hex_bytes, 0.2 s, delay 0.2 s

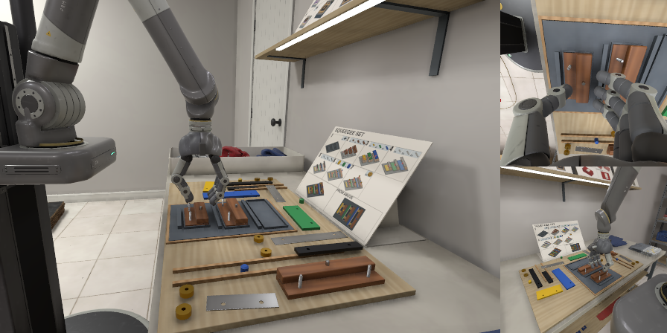R -127 251 708, 0 100 -1, 97 0 25, 39, tips 0 -33 175, 30 31 178, 0 30 178, -30 30 178. Base. Camera 341, 1 23 97, 100 -4 0

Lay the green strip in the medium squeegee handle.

800800800800800800A9480078B8218008A582780087881B8008AB827800800800
